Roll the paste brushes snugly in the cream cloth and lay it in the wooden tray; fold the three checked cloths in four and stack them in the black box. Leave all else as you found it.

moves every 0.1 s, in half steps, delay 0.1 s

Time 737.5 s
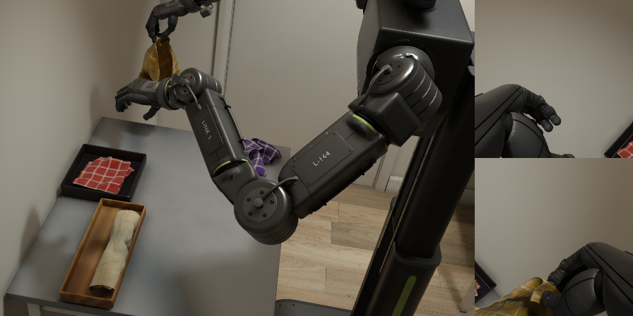C538 R468685604480598493402479493000t514538602i518549605m504548605r489544603l477545592e568640639 L466683519471592527586537466035t513485605i518437605m504436605r489436602l477435592e533670434

hold
hold
hold
hold
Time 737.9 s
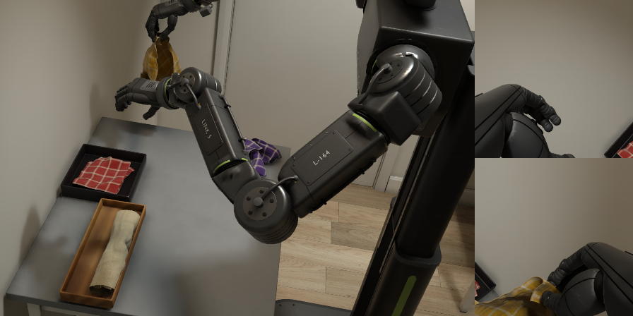C538 R467685604480598493402480493000t514538602i518549605m504548605r489544603l477545592e568640639 L466683519471592527586537466035t513485605i518437605m504436605r489436602l477435592e533669434

hold
hold
hold
hold
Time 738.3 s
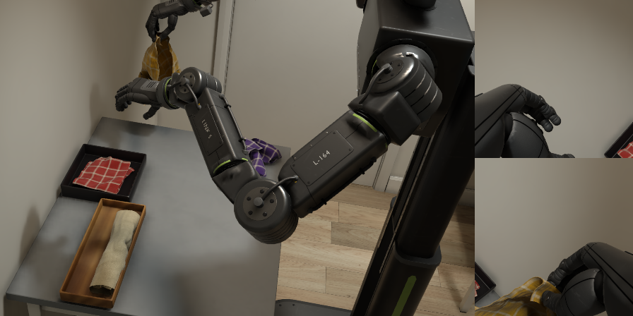C538 R467685604480598493402479493000t514538602i518549605m504548605r489544603l477545592e568640639 L466683519471592527586537466035t513485605i518437605m504436605r489436602l477435592e533669434

R526496484 L522518476500502500500t500501500i500499500m500499500r500499500l500499500
R549496469500498502500 L541538452500504500500t500502500i500498500m500498500r500498500l500498500
R569494455 L557556433498506498500
R574494447500496504500 L563560430498506498500t500502500i500497500m500498500r500498500l500498500
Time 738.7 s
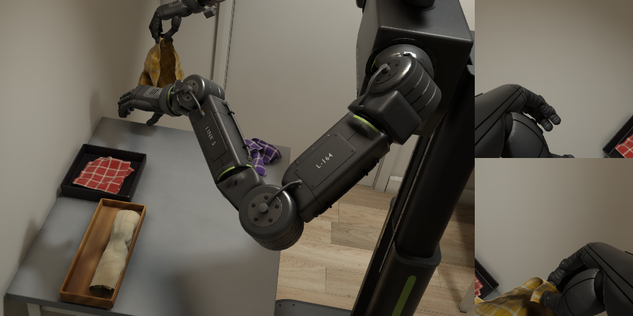C538 R471685602480598493403479492000t514538602i518549605m504548605r489544603l477545592e569640640 L469686515471592527586537465038t513486604i518436605m504435605r489435602l477433592e535670431

R572492445500496504500 L563560434498506498500r500498500
R564496444500496504500 L558558441498506498500t500502500i500498500m500498500r500498500l500498500
R556498445500496504500 L553556455498506496500t500502500r500498500
R548500446500496502500 L548554467498506496500i500499500
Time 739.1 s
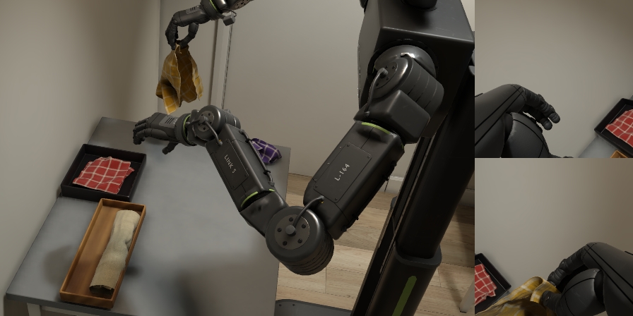C538 R482684593477597493403477490000t514538602i518549605m504548605r489544603l477545592e575640643 L478696505473592527585536462042t512488604i518433605m504433605r489433602l477431592e546670419

R542498444500496502500 L544552478500508498500
R536498443500494502500 L544550486500508498500
R532498441500494502500 L541548490500508498500
R528500438500494502500 L541548494502506498500
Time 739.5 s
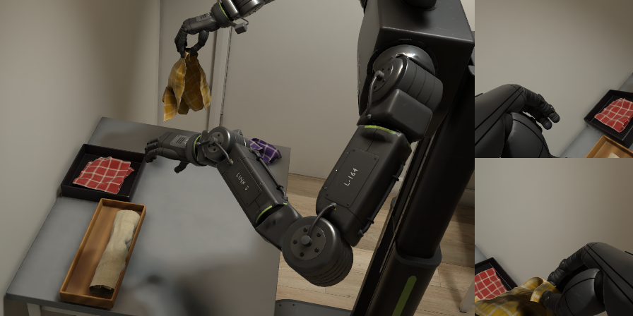C538 R488684585476597492404475488000t514538602i518549605m504548605r489544602l477545592e576641643 L485704502475593528584535459044t512489604i518433605m504432605r489432602l477431592e553670414

R526502438500494502500 L539546496502506498500e523504490
R524502438e475510489 L536544498502506500500
R522502436500494502500e471514485 L534542499500508500500
R520502436500494502500 L534542499500508500500
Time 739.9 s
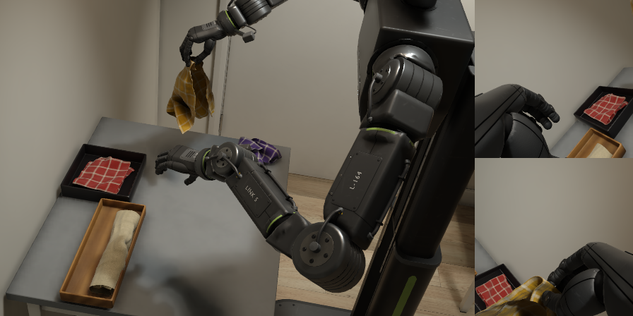C538 R492685575475597491404474485000t514538602i518549605m504548605r489544602l477545592e574644641 L491711501477593529583535456044t512489604i518433605m504432605r489432602l477431592e557671413

R519504432498494502500 L532540503502508498500
R517504431498494502500 L530538505502508498500
R513504431500494502500 L525536509
R509506429500494502500 L523536510502506498500
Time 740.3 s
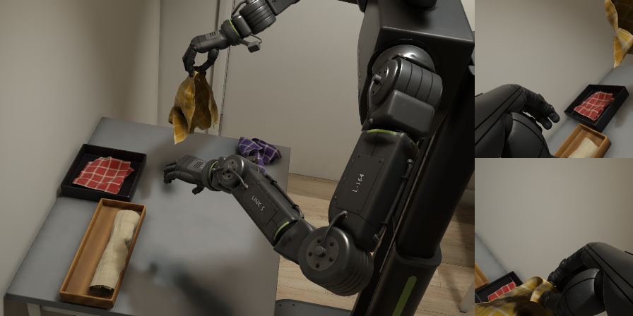C538 R494685564475596490405473482000t514538602i518549605m504548605r489544602l477545592e569647638 L495718502479593531581535453044t512489604i518433605m504432605r489432602l477431592e560673412

R503506428500494502500 L519534516502506500500
R501506432 L516530518502508500500
R499504450500496502500 L513522513
R501502470e478506484
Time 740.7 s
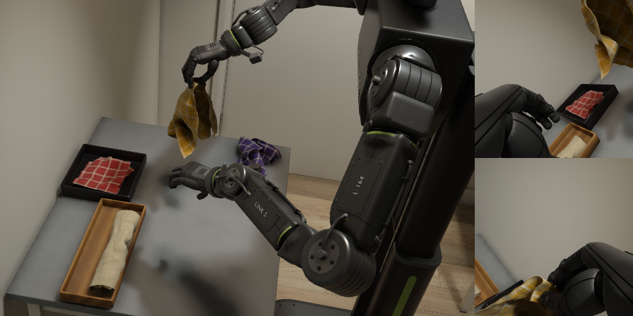C538 R495687553474596490406473480000t514538602i518549605m504548605r489544602l477545592e562652632 L498723504480592533580535450044t512489604i518433605m504432605r489432602l477431592e562675414

hold
hold
Ri499489496 L502498502
hold
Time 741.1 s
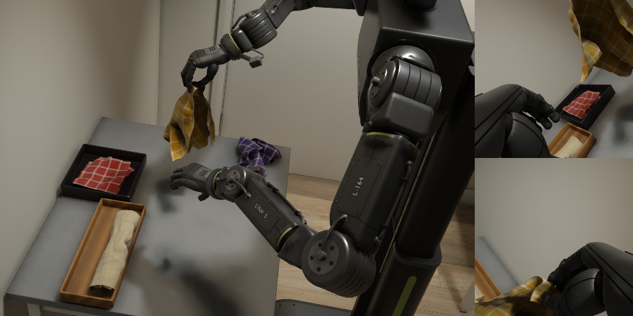C538 R495687551474596489406472479000t514538602i518549605m504548605r489544602l477545592e559653630 L499724505480592533579535450044t512489604i518433605m504432605r489432602l477431592e562676414

hold
Rr500499500
Rm500494498
R504500502
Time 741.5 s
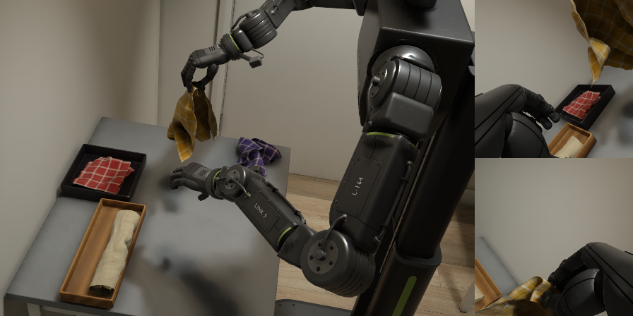C538 R495687551474596489406472479000t514538602i517549605m504548605r489543603l477545592e559653630 L499724505480592533579535450044t512489604i518433605m504432605r489432602l477431592e562676415

L502498502
Rt501513494i500488496
hold
hold
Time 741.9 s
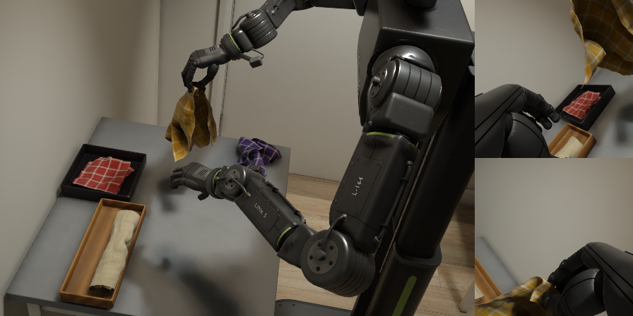C538 R495687551474596489406472479000t514538602i517549605m503548605r489543603l477545592e559653630 L499724505480592533579535450044t512489604i518433605m504432605r489432602l477431592e562677415

Rm500494497l500499500
Rt501514494r500499500
hold
hold
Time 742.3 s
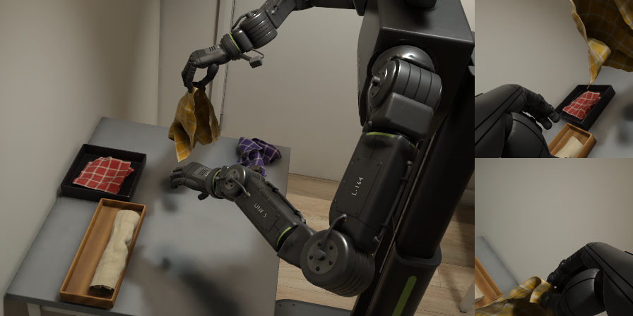C538 R495687551474596489406472479000t514538602i518549606m503548605r489543603l477544592e559653630 L499724505480592533579535450044t512489604i518433605m504432605r489432602l477431592e562677415

hold
Ri499488495
hold
hold
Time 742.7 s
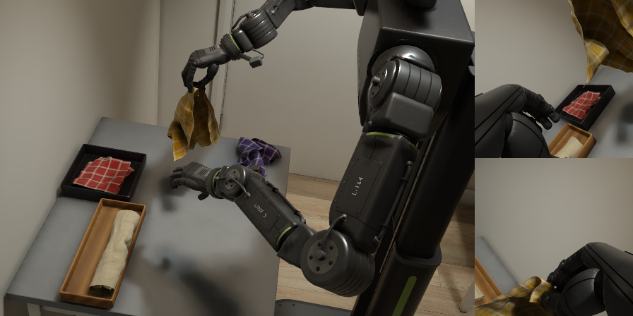C538 R495687551474596489406472479000t514538602i518549606m503548605r489542603l477544592e559653630 L499724505480592533579535450044t512489604i518433605m504432605r489432602l477431592e562677415

hold
hold
hold
hold
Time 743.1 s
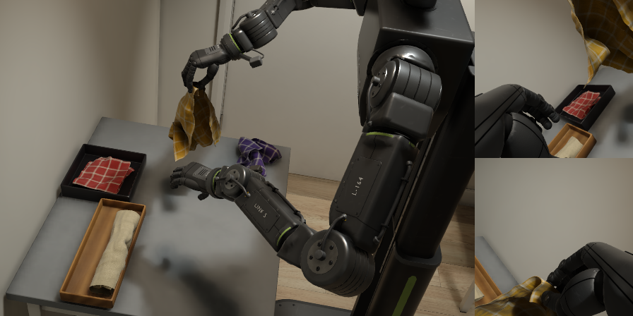C538 R495687551474596489406472479000t514538602i518549606m503548605r489542603l477544592e559653630 L499724505480592533579535450044t512489604i518433605m504432605r489432602l477431592e562677415

hold
hold
hold
hold
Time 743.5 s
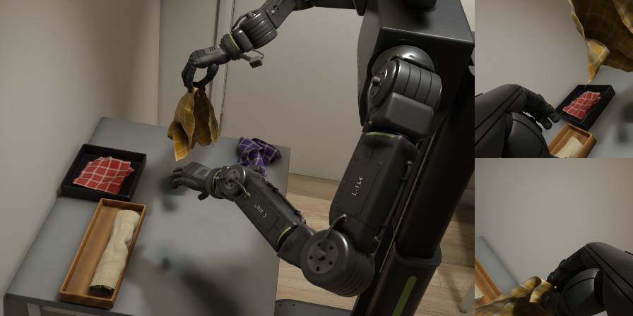C538 R495687551474596489406472479000t514538602i518549606m503548605r489542603l477544592e559653630 L499724505480592533579535450044t512489604i518433605m504432605r489432602l477431592e562677415

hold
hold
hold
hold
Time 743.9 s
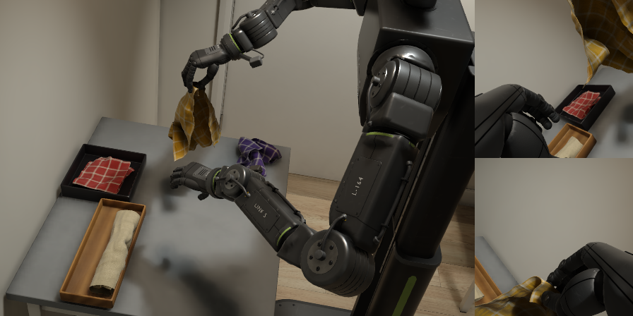C538 R495687551474596489406472479000t514538602i518549606m503548605r489542603l477544592e559653630 L499724505480592533579535450044t512489604i518433605m504432605r489432602l477431592e562677415

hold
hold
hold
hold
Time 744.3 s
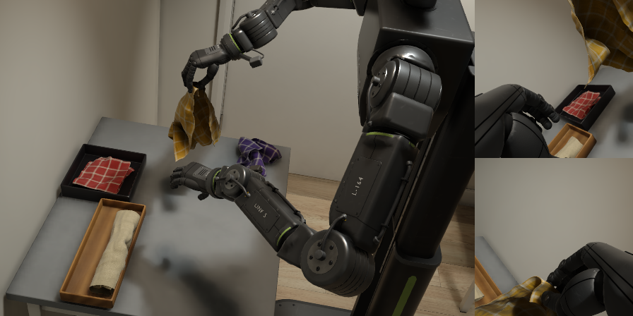C538 R495687551474596489406472479000t514538602i518549606m503548605r489542603l477544592e559653630 L499724505480592533579535450044t512489604i518433605m504432605r489432602l477431592e562677415

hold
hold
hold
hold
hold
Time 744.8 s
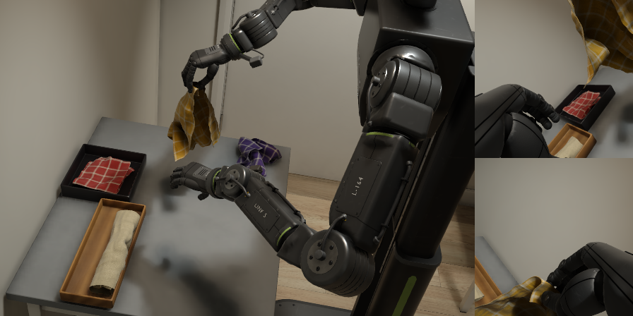C538 R495687551474596489406472479000t514538602i518549606m503548605r489542603l477544592e559653630 L499724505480592533579535450044t512489604i518433605m504432605r489432602l477431592e562677415

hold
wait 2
L501494510511490495500l500499500
L500488520521482492500i500499500
L501484528531474489500
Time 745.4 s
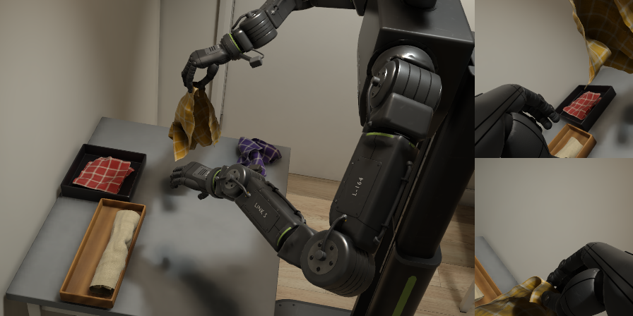C538 R495687551474596489406472479000t514538602i518549606m503548605r489542603l477544592e559653630 L498724506481592535581535452044t512489604i518433605m504432605r489432602l477430592e562677415

L503482530535472487500t500501500m500499500r500499500
L503482530537470488500
L503482532538470486500
L501482532538470486500
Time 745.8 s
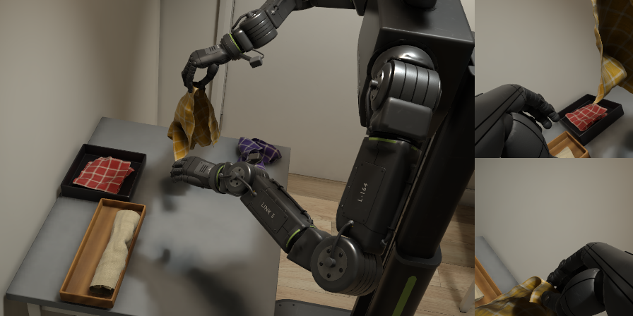C538 R495687551474596489406472479000t514538602i518549606m503548605r489542603l477544592e559653630 L498721511480585549589536472045t512489604i518432605m504432605r489431602l477430592e568683420

L501482532535468487500l500499500
L503482532535468487500
L503482532535468487500t500501500i500499500m500499500
L503484532537470488500
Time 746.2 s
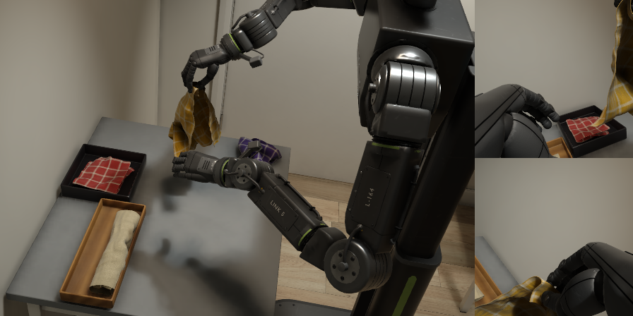C538 R495687551474596489406472479000t514538602i518549606m503548605r489542603l477544592e559653630 L498718516478577560594534492045t512490604i518432605m504432605r489431602l477429592e576691428

L503484532537470488500r500499500e551536573
L503484534537470488500
L503484534535470487500
L503482534536470485500
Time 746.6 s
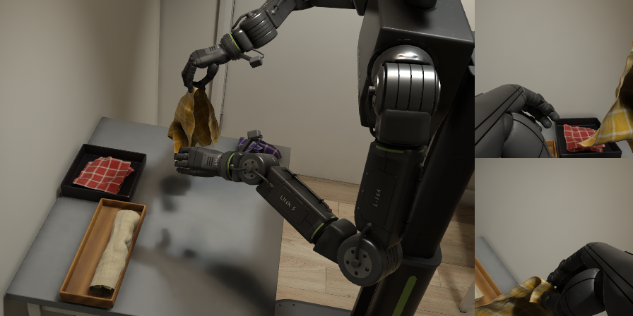C538 R495687551474596489406472479000t514538602i518549606m503548605r489542603l477544592e559653630 L498715523471564571596525516047t512490605i518431605m504431605r489430602l477429592e584697439

L505484533536470485500t500501500i500499500l500499500
L505484533538468486500e551516592
L503484530535470487500e542510585
L502488522525478492500e528504559
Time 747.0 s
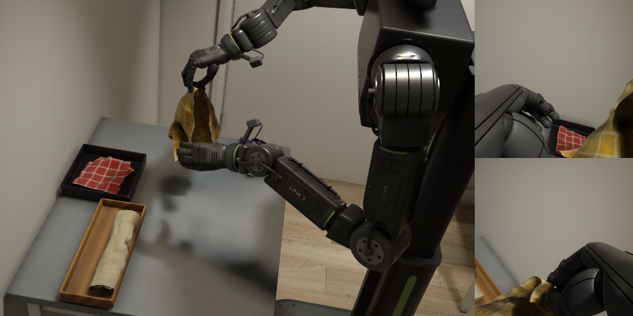C538 R495687551474596489406472479000t514538602i518549606m503548605r489542603l477544592e559653630 L498712528464552578593512535048t512491605i518430605m504431605r489430602l477428592e593701453

L503492512515488495500
hold
hold
hold
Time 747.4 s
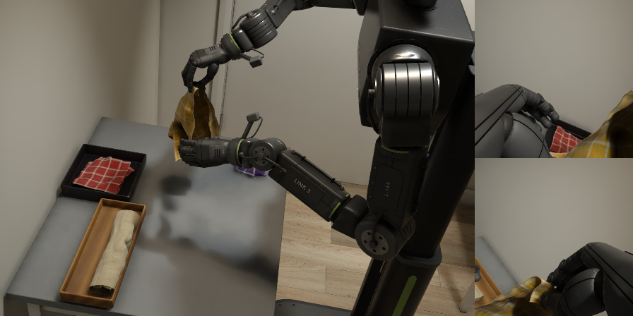C538 R495687551474596489406472479000t514538602i518549606m503548605r489542603l477544592e559653630 L498711531459546579590506543048t512491605i518430605m504431605r489430602l477428592e597702461

hold
L497504510l500501500e488502503
L492510521t500499500i500501500e476504504
L489516529e467504505
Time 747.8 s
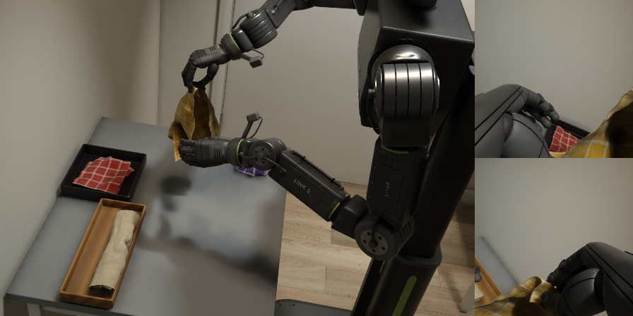C538 R495687551474596489406472479000t514538602i518549606m503548605r489542603l477544592e559653630 L498711531459546579590506543048t512491605i518430605m504431605r489430602l477428592e596702461

L487520531r500501500l500501500e465504507
L487520531m500501500e470504515
L487518531e478504524
L489518531t501494500i500503500m500502500e483502530
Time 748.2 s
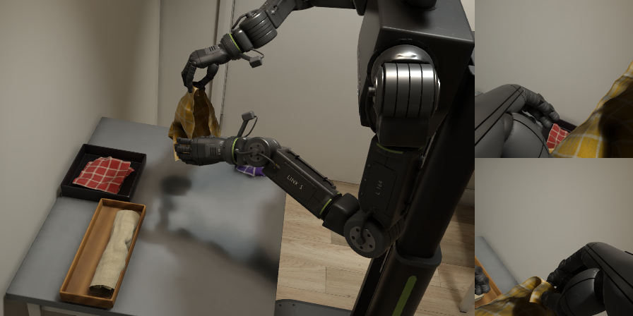C538 R495687551474596489406472479000t514538602i518549606m503548605r489542603l477544592e559653630 L495714537459546579590506543047t512490605i518431605m504431605r489431602l477429592e592702462

L489518533t500499500i500501500m499500500r500501500l500501500e486502535
L489520531m500501500e486500535
L489518531e488500535
L492514521e491500525
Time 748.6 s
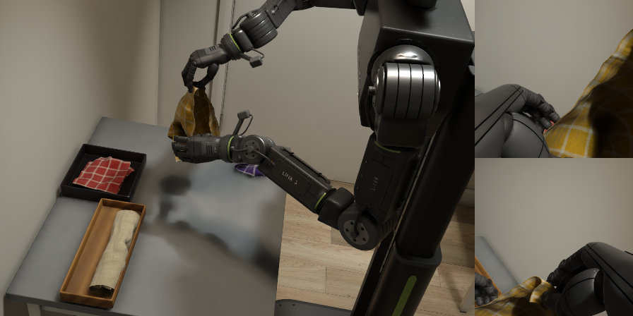C538 R495687551474596489406472479000t514538602i518549606m503548605r489542603l477544592e559653630 L493717542459546579590506543044t512489605i518432605m503432605r489432602l477430592e589703467

Le494500516
hold
Lt500497500i500503500m500503500r500503500l500502500
Lt500496500i500502500m500501500l500503500
Lt501489499i500505500m500503500
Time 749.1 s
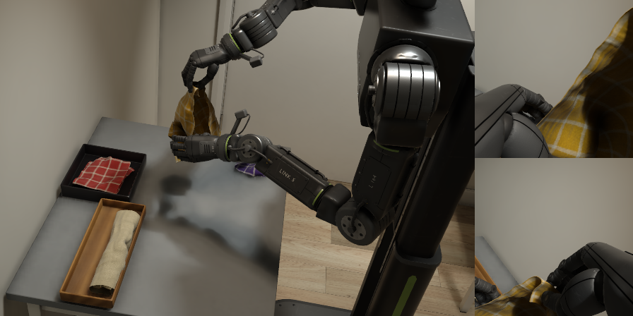C538 R495687551474596489406472479000t514538602i518549606m503548605r489542603l477544592e559653630 L492719544460546579590506543043t512489605i518433605m504433605r489432602l477431592e588703471

Lt500498500i500501500m500501500
Lt500493499i500505499m500504499r500504500l499503500
Lt500501500i500502500m500502500r500502500l499501500
Lt500497500i500502500r500503500l500503500
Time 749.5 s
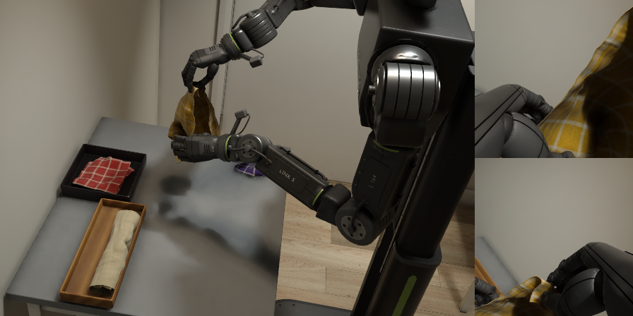C538 R495687551474596489406472479000t514538602i518549606m503548605r489542603l477544592e559653630 L492719544460546579590506543033t513482604i518437605m504436605r489435602l477434592e588703471

Lt501490498i500505499m500503499
Lt500499500i500501500m500501500r500504500l500504500
Lt500495499i500504500m500503500r500506500l500506500
Lt499504501i500501501m500503501r500502500l500502500
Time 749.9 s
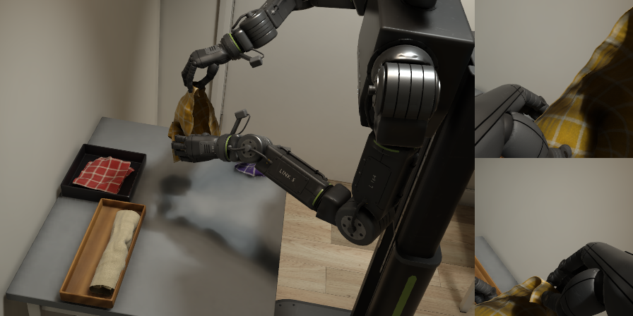C538 R495687551474596489406472479000t514538602i518549606m503548605r489542603l477544592e559653630 L492719544460546579590506543024t513476603i518441605m504439605r489440602l477438592e588703471

Lt500496500i500502500m500501500r500503500l500503500
Lt500502501m500501500r500502500l500502500
Lt500501500i500501500m500501500r500505500l500505500
Lt500494498i500505499m500503499r500504500
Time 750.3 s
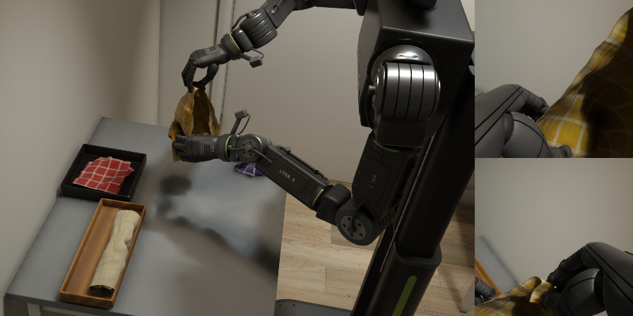C538 R495687551474596489406472479000t514538602i518549606m503548605r489542603l477544592e559653630 L492719544460546579590506543021t513475604i518443605m504441605r489443602l477442592e588703471

Lt500500501i500502500m500504500r501500500l500500499
Lt500495500i500502500m500501500r500501500l500501500
Lt500503501i500499501m500501501r500498500l500498500
Lt500497499i500501500m500501500r500503500l500503500
